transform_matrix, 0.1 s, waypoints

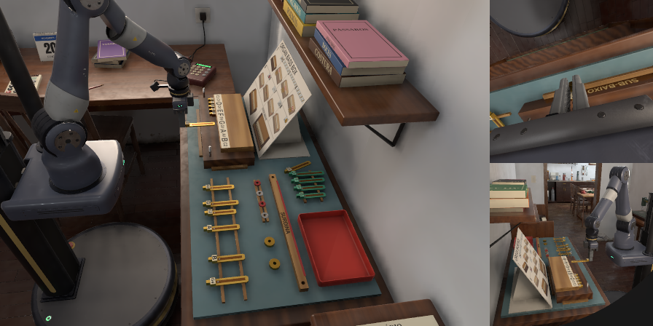R 379 213 104, -1 -1 -100, -1 100 -1, 7. Base. Camera 444 -788 830, 12 72 -68, 99 -13 4
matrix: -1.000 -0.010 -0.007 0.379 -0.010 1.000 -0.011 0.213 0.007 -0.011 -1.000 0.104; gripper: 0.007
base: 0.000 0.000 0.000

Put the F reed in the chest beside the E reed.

matrix: -1.000 -0.012 0.000 0.379 -0.012 1.000 -0.009 0.285 0.001 -0.009 -1.000 0.080; gripper: 0.000
base: 0.000 0.001 0.000
